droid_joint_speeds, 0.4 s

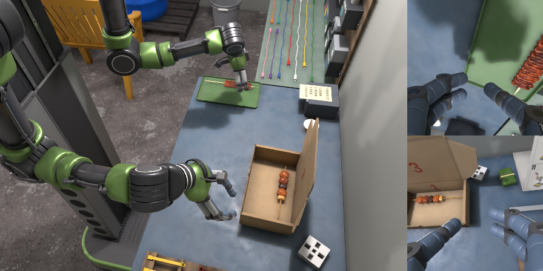R joints 10 -21 130 50 -81 70, 457 -180 1001, 64 5 -77, 1 -100 -5, 34, tips 0 -26 146, 12 25 146, -12 25 147. L joints 21 -11 110 -27 -83 -95, 416 365 870, 26 -15 -95, -18 96 -20, 20, tips 0 20 145, 12 -18 146, -12 -17 146. Torso joints 714. Base. Camera 497 -505 1684, -17 59 -79, 97 23 -4

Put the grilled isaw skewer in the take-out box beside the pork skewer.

[0.00, 0.00, 0.00, 0.00, 0.00, 0.00, 0.73, 0.000, 0.000, 0.000, 0.000, 0.000, 0.000, 0.000, 0.000, 0.000, 0.07, 0.05, -0.08, -0.13, 0.04, -0.29, 0.57, 0.000, 0.033, 0.001, 0.000, -0.035, 0.000, 0.000, -0.034, 0.000, 0.000, 0.000, 0.000, 0.000]
